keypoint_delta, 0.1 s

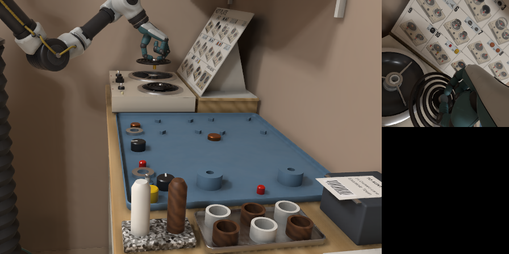R -109 230 1387, 0 100 0, 97 0 26, 7, tips 16 30 108, 18 59 109, 7 45 63, -10 43 56, -22 42 51. Base. Camera 369, 2 32 95, 100 -6 0

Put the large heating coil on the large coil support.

R496503537506500502493500498t500512491i504483489m500500500r500500500l500500500 B500500500
